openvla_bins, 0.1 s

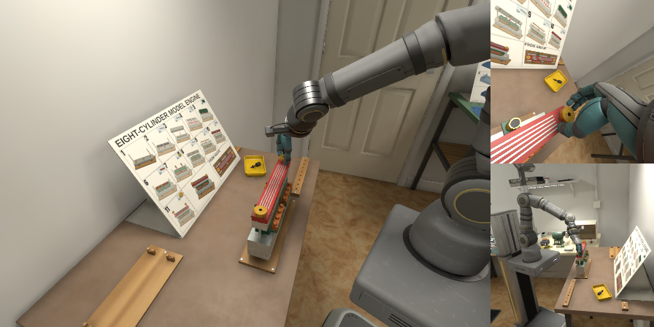R 106 -18 672, 2 84 54, -10 -53 84, 34, tips 12 16 104, 20 62 105, 5 63 105. Base. Camera 521, -1 -84 -54

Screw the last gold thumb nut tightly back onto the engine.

128 128 128 128 107 115 107 128 128 128 128 128 128 128 128 128 128 128 128
